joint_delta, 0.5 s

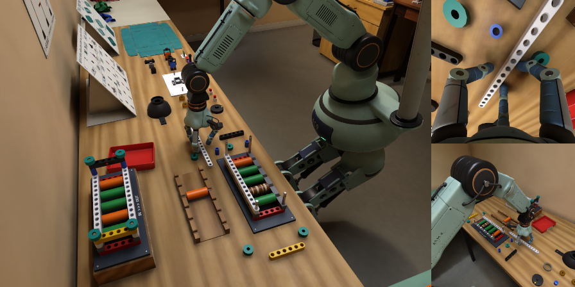R joints -2 35 93 -1 41 -1, 513 22 8, 0 0 -100, 100 7 0, 49, tips 0 -27 147, 30 19 147, -30 19 147. Torso joints 151. Base. Camera 647 838 683, -17 -75 -64, -97 25 -3

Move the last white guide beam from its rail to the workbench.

R499504492500504501488t500501500i493495499m507495499 B500500500
